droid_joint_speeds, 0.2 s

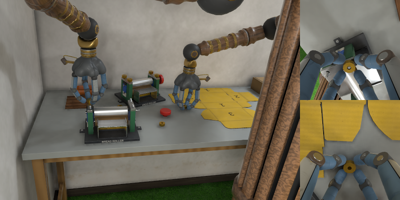R joints 25 70 -110 100 66 -74 -46, 572 5 18, 0 0 -100, -61 79 0, 30, tips 0 -25 179, 24 0 179, 0 25 179, -24 0 179. L joints 83 95 -117 117 81 -64 -135, 503 501 141, 0 0 -100, 99 16 0, 34, tips 0 26 178, 27 0 179, 0 -27 178, -26 -1 179. Torso joints 416. Base. Camera -489 649 594, 84 -35 -41, -36 -93 6

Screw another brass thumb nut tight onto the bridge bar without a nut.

[0.00, 0.00, 0.00, 0.00, 0.00, 0.00, 0.00, 0.89, 0.000, 0.009, 0.001, -0.007, 0.000, 0.001, 0.000, -0.014, 0.000, 0.008, 0.000, 0.001, 0.01, 0.07, 0.09, 0.02, 0.10, -0.05, -0.03, 0.83, 0.000, 0.000, 0.000, 0.000, 0.000, 0.000, 0.000, 0.000, 0.000, 0.000, 0.000, 0.000, 0.000, 0.000, 0.000, 0.00]
